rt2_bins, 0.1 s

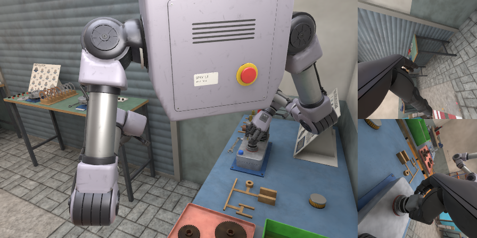R 361 -344 133, 27 36 -89, -79 61 0, 42, tips 14 18 124, 23 76 125, 5 75 125, -12 43 56, -28 41 51. L 345 282 230, 24 63 -74, -96 26 -8, 96, tips 15 12 123, 26 -105 124, 5 -106 125, -16 -106 122, -40 -102 103. Base. Camera -521 177 707, 89 -17 -42, -21 -98 -6

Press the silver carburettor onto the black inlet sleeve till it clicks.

0 128 128 128 128 128 128 143 128 124 128 128 130 128 128 130 128 128 128 128 128 128 128 128 128 128 128 128 128 0 128 128 128 128 128 128 128 128 128 128 128 128 128 128 128 128 128 128
